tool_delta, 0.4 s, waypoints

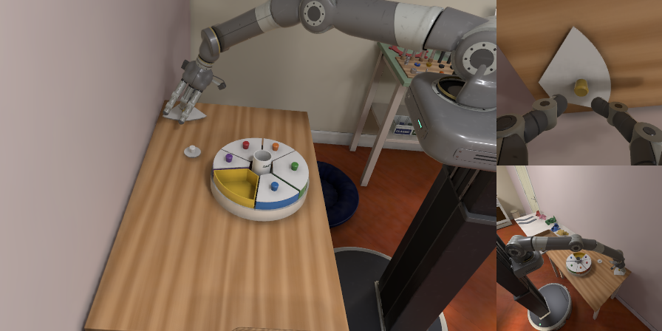R -167 752 1225, -37 92 10, -25 0 -97, 30, tips 0 -28 176, 30 123 158, 0 26 178, -30 124 157. Camera 812, 6 65 76, 100 -9 0

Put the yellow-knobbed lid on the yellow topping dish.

R500502501500500500501t500500500i500502499m500500500r500500500
